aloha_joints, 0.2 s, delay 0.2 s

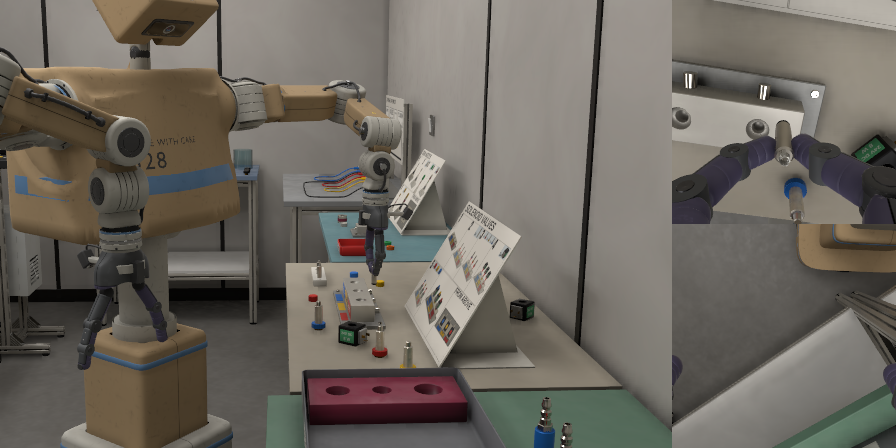R joints 110 47 -124 129 -67 -2 78, 298 -303 1017, 1 0 -100, 0 100 0, 126, tips 0 -74 146, 0 74 147. L joints 103 80 -120 119 -74 -6 -92, 259 457 982, 0 0 -100, 77 -64 0, 7, tips 0 12 146, 0 -11 146. Torso joints 630. Base. Camera 1217 -1086 1426, -56 81 -19, 82 57 1
[1.797, 1.397, -2.093, 2.081, -1.285, -0.111, -1.610, 0.05, 0.000, 0.012, 0.146, 0.000, -0.011, 0.146, 1.920, 0.814, -2.160, 2.251, -1.166, -0.028, 1.362, 1.00, 0.000, -0.074, 0.146, 0.000, 0.074, 0.147, 0.630, 0.000, 0.000, 0.000]

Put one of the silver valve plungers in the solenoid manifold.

[1.824, 1.757, -2.021, 2.082, -1.410, -0.134, -1.848, 0.00, 0.000, 0.001, 0.142, 0.000, 0.004, 0.139, 1.920, 0.813, -2.160, 2.249, -1.166, -0.028, 1.361, 1.00, 0.000, -0.074, 0.146, 0.000, 0.074, 0.147, 0.630, 0.000, 0.000, 0.000]
